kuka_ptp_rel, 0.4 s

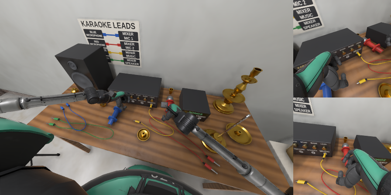R joints 24 33 -55 120 4 -69 91, 425 0 104, 12 48 -87, 97 -26 -1, 17, tips 17 25 107, 17 69 108, 6 43 74, -10 40 66, -22 40 59. L joints 54 81 -81 117 60 -22 52, 431 228 110, -3 -45 -89, -100 7 0, 17, tips 17 -25 106, 17 -69 108, 6 -43 74, -10 -40 66, -21 -39 59. Torso joints 319. Base. Head 14 45. Camera 102 20 594, 65 17 -74, 24 -97 -1

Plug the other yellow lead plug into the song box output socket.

R: PTP_REL {A1 1.41, A2 -8.61, A3 -5.41, A4 -4.48, A5 -3.60, A6 -1.99, A7 -2.50}
L: GRIP(16.5)
